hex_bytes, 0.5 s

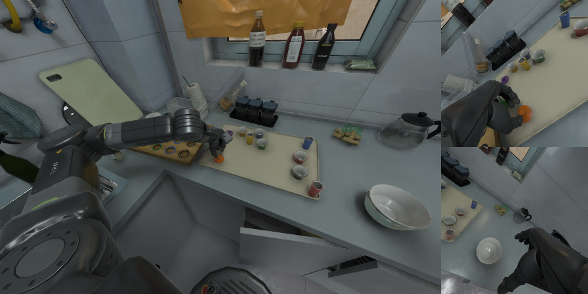R 412 218 99, 0 100 0, 52 0 86, 96, tips 15 -12 123, 21 106 124, 4 106 125, -13 107 122, -28 104 102. L -43 415 397, 0 100 1, -44 0 -90, 23, tips 15 -28 124, 24 -66 126, 6 -66 125, -10 -40 66, -22 -39 60. Base. Head 32 37. Camera 1272, -6 70 71, 100 8 0

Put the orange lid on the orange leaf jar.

8008008008008008000008008008008008008008008008008008008008008008007F27FE822800800800C37800800800800800800800800800800800800800800800800800800800800
